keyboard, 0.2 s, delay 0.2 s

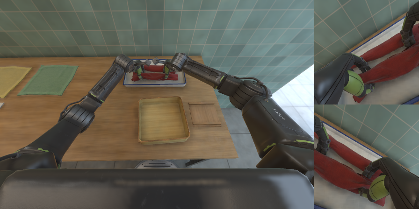R 55 511 555, -15 99 9, 2 -9 100, 33, tips 15 23 125, 24 70 126, 6 71 126, -10 40 65, -21 40 59. L -99 516 554, 15 98 9, -3 9 -100, 33, tips 15 -22 124, 24 -71 125, 6 -71 125, -10 -41 65, -21 -39 59. Base. Head 0 57. Camera 541, 0 84 54, 100 0 0

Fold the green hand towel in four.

R> r3 w3 i2 z7 L> r2 w1 i2 z7
